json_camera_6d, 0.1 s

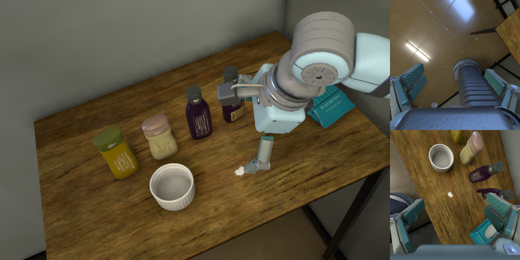R 86 4 551, -21 39 90, -3 -92 39, 120. L -288 348 171, 14 61 78, 39 -76 52, 120. Camera 614, -14 -61 -78
{"right": {"position": [0.086, 0.004, 0.551], "rotation": [-0.977, -0.052, -0.208, -0.033, -0.921, 0.389], "gripper": 0.120}, "left": {"position": [-0.288, 0.348, 0.171], "rotation": [-0.912, -0.230, 0.340, 0.387, -0.760, 0.523], "gripper": 0.120}}

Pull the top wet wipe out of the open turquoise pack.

{"right": {"position": [0.108, -0.031, 0.574], "rotation": [-0.988, -0.097, -0.121, 0.050, -0.938, 0.344], "gripper": 0.120}, "left": {"position": [-0.288, 0.348, 0.170], "rotation": [-0.912, -0.231, 0.340, 0.387, -0.759, 0.523], "gripper": 0.120}}
